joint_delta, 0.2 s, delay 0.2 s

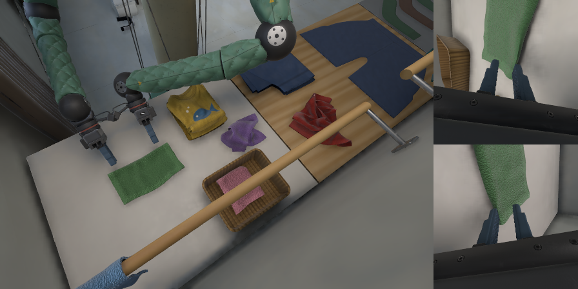R joints 6 26 -27 100 32 -43 -95, 747 -157 57, 64 42 -64, 56 32 76, 24. L joints 53 18 -104 98 7 -99 33, 663 -18 56, 68 36 -65, -56 -32 -76, 24. Torso joints 935. Base. Camera 1031 163 798, -42 6 -91, 4 100 5

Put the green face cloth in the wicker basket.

R488470529527438430576503 L532529497523537571442503
